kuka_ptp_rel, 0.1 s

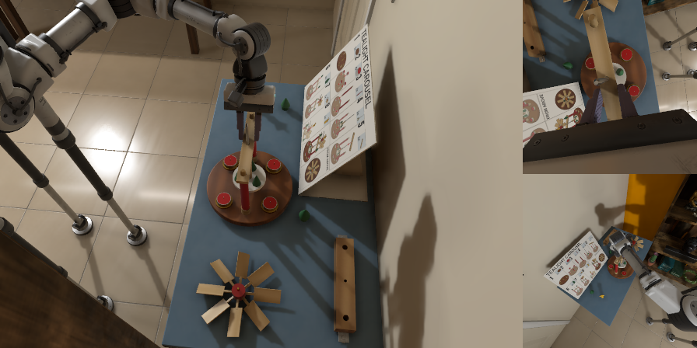R joints -76 99 89 96 -116 -80 -119, 723 169 212, 6 -33 -94, -99 -17 0, 27. Torso joints 679. Base. Camera 909 -384 940, -15 52 -84, 96 27 0

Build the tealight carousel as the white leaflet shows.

PTP_REL {A1 -0.03, A2 0.02, A3 -0.02, A4 0.05, A5 -0.01, A6 0.01, A7 -0.02}
GRIP(44.0)
